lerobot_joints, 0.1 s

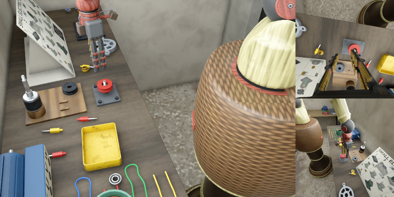R joints 28 27 38 85 0 30 -60, 536 -266 124, 0 0 -100, -53 85 0, 43. Torso joints 352. Camera 309 561 699, 4 -74 -67, -100 -4 -1
{"j1.pos": 28.0, "j2.pos": 27.0, "j3.pos": 37.6, "j4.pos": 85.1, "j5.pos": 0.4, "j6.pos": 29.9, "j7.pos": -60.1, "grip.pos": 33, "t1.pos": 352.1}

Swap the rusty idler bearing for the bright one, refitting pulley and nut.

{"j1.pos": 29.4, "j2.pos": 29.7, "j3.pos": 36.2, "j4.pos": 81.6, "j5.pos": 1.3, "j6.pos": 30.6, "j7.pos": -35.8, "grip.pos": 33, "t1.pos": 352.1}
